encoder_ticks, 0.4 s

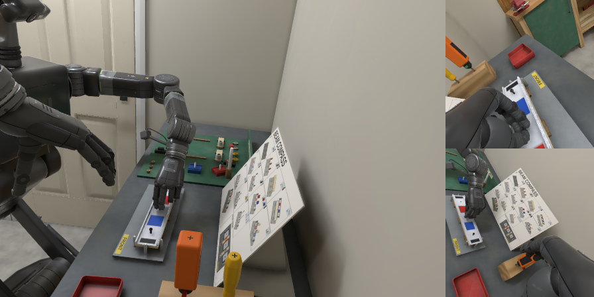R joints 109 55 -70 70 108 -93 -28, 520 -343 327, 0 0 -100, 63 78 0, 96, tips 15 -12 123, 21 106 124, 4 106 125, -13 107 122, -28 104 102. L joints 93 28 -98 85 112 -44 -26, 507 -8 56, -6 -9 -99, -26 96 -7, 1, tips 15 -38 124, 24 -54 126, 6 -54 125, -10 -41 62, -22 -39 56. Torso joints 273. Base. Camera 846 -651 593, -23 87 -43, 94 31 11
3291,2678,1252,2848,3275,995,1727,96,15,-12,123,21,106,124,4,106,125,-13,107,122,-28,104,102,3103,2362,930,3016,3320,1544,1750,1,15,-38,124,24,-54,126,6,-54,125,-10,-41,62,-22,-39,56,273,0,0,2048

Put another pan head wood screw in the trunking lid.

3291,2678,1252,2849,3275,995,1727,96,15,-12,123,21,106,124,4,106,125,-13,107,122,-28,104,102,3106,2362,931,3017,3320,1542,1752,8,15,-34,125,24,-58,126,6,-58,125,-10,-41,62,-22,-39,56,273,0,0,2048
